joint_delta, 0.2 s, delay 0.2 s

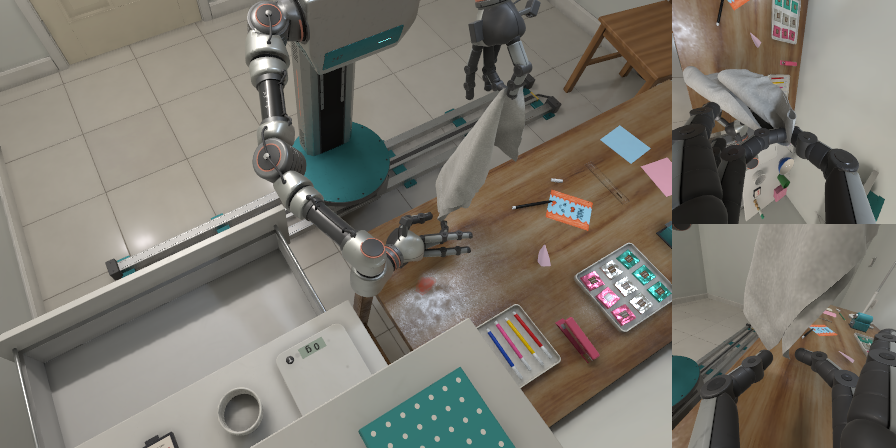R joints 71 25 -55 47 141 -91 -11, 685 -126 873, -24 96 -15, 92 27 29, 25, tips 0 -22 145, 23 100 132, 0 20 146, -23 101 131. L joints 134 -4 -102 40 -77 87 43, 664 -40 1244, 62 1 -79, 79 1 62, 0, tips 0 11 143, 23 -78 145, 0 -3 141, -23 -77 145. Torso joints 528. Base. Camera 1056 -612 1857, -43 24 -87, 48 88 1

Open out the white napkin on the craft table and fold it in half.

R483499504544496536491501t500499500i500503497m500501500r500502498 Lt500471481i500500500m500536471r500500500 B500500500
